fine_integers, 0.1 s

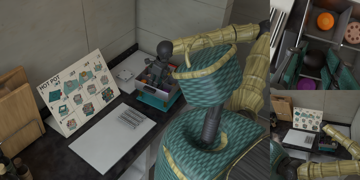R 575 -276 162, 20 5 -98, 28 -96 1, 36. Base. Camera -230 523 1121, 58 -47 -67, -64 -77 -1
57546,-27623,16221,-30750,-4369,-3248,3568,0,0,0

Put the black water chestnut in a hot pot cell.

57564,-27667,16177,-30751,-4369,-3250,5098,5,7,4
